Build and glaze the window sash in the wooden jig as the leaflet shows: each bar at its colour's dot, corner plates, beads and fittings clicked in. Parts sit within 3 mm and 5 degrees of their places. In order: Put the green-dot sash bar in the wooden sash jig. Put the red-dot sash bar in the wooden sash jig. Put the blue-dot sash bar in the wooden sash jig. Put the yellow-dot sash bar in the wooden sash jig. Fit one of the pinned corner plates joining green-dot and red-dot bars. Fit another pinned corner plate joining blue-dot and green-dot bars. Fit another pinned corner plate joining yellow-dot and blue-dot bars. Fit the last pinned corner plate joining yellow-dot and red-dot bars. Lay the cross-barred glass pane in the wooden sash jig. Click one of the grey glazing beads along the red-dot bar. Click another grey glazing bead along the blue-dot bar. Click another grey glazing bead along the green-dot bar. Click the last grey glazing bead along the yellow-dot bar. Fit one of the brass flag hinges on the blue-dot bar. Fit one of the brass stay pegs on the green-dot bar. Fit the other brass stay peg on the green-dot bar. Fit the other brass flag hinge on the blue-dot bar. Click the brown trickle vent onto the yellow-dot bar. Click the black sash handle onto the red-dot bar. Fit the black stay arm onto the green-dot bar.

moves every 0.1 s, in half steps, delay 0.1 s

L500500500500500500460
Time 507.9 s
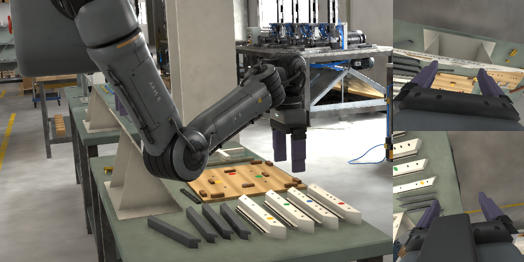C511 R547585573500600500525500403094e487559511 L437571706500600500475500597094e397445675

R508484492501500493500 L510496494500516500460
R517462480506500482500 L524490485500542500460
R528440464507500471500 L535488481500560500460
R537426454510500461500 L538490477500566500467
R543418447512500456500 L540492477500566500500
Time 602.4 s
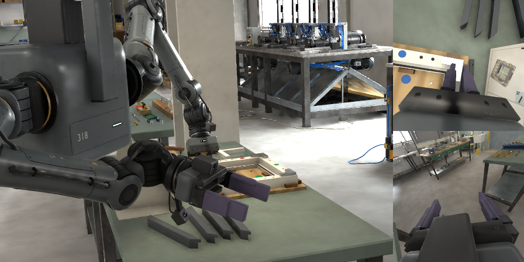C511 R521578488586526457455500411094e415542450 L501626693512586451403499474017e458495718

L499510498
L499510498
L498516497
L498520497
L497520495
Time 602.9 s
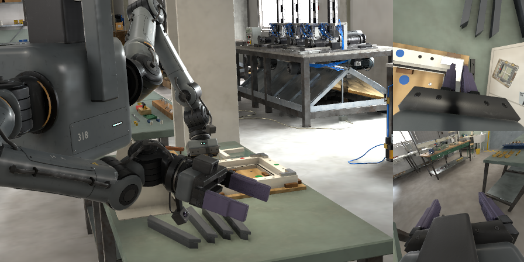C511 R522578488586526457455500411094e415542450 L501628693513586451403500474017e459497719

hold
hold
L499510498
L500502500503500501510
L500500500
hold
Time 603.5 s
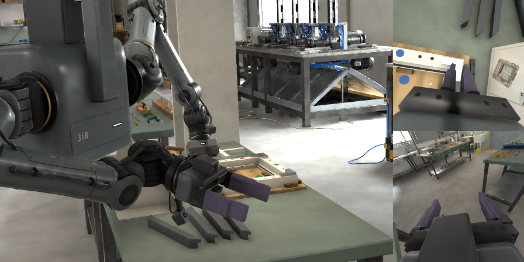C511 R521578488586526457455500411094e415542450 L501628693513586451403500474017e459497719

hold
L503498501
L500484500
L498472501
L498472501
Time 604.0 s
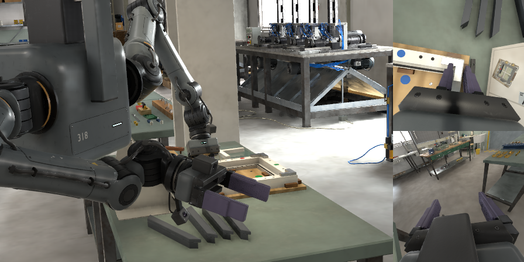C511 R521578488586526457455500411094e415542450 L501626693513587451403500475027e459495718

L501478502
L502488499
hold
L500500500
hold
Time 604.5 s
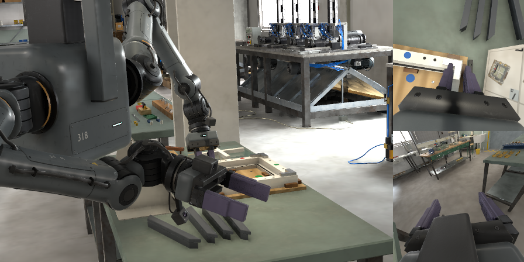C511 R521578488586526457455500411094e415542450 L501621693513587452403500474027e457492716

hold
L503500498 B500500501
L506500494500502500500 B500500503
L509500492 B500500506
L513500490500504500500 B500500509
L514500488500506500500 B500500511
L517500486500506500500e507510508 B500500513
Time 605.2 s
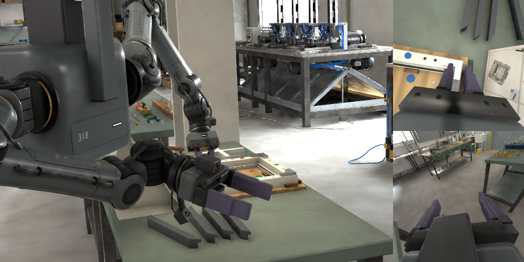C511 R523578490587526458457500410094e418542450 L501621693513587452403500475027e456492717

L520500482500506500500e508510507 B500500515
L525500480500506500500 B500500517
L525500478498506501500 B500500519
L527500478500508500500 B500500520
L529500477500510500500 B500500521
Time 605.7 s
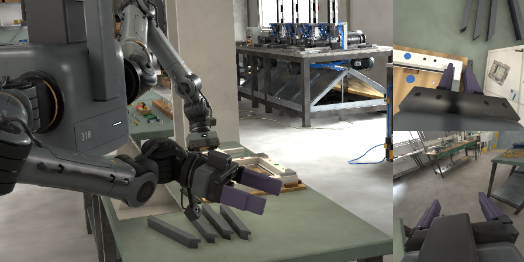C511 R530578497590526464463500407094e429542451 L501621693512586451403500474027e451495721

L530500475500510500500 B500501522
L533500475500508500500 B500501523
L532500473500508500500 B500500523
L532500472500510500500 B500500523
L530500472500510500500 B500500523
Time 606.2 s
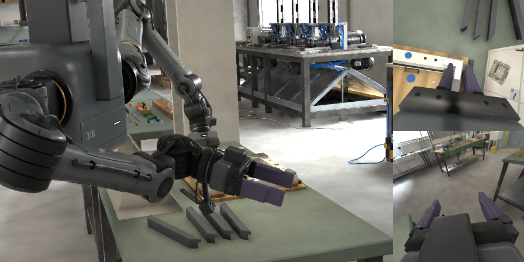C511 R538578507592526472471500404094e442542452 L502621693512586451403500475027e446498726

L532500476500508500500 B500500522
L530500477500508500500 B500500521
L528500476499508498500 B500500520
L525500480500508500500 B500500520
L524500481500508500500 B500500518
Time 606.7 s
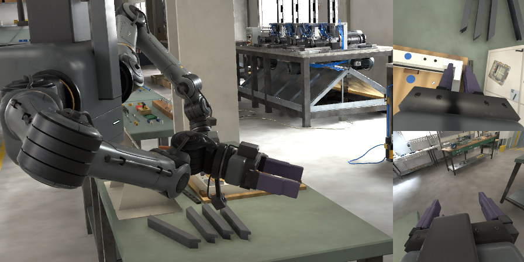C511 R544578516594526479478500402094e451542454 L502621692513586451403500475027e442502729

L522500482500506500500 B500500516
L518500483500506500500 B500500514
L515500486 B500500512
L514500489500504500500 B500500510
L510500492 B500500508
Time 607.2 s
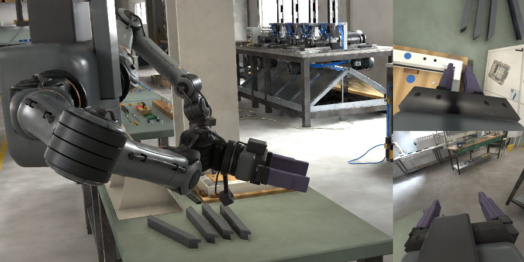C511 R549578523595526485484500401094e459542456 L501621693513586451403500475027e439506732

L507500494500502500500 B500500505
L504500497
hold
hold
hold
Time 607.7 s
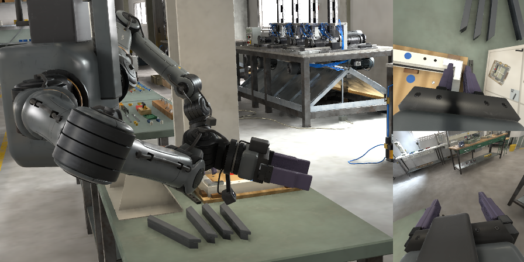C511 R550578525596526486486500401094e461542456 L502621693512586451403500475027e438507733

R500504500 L500498500
R500510500e500510500 Le495502497
R500518500e498524498 Le489508494
R498528500e498532498 Le486512491
R500532500e500532500 Le484512491
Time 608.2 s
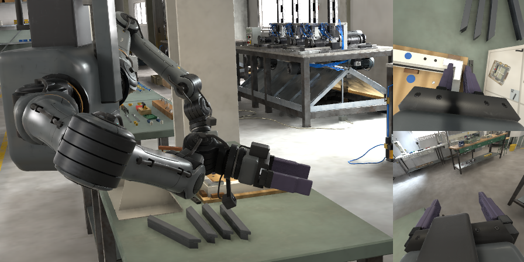C511 R550581525596526486486500401094e462544456 L502621692512586451403500475027e437508732

R500530500e500532500 Le484514491
R500526500e500528500 Le488512492
R500520500e500520500 L500502500e493510493
R500512500e500510500 Le495506497
hold
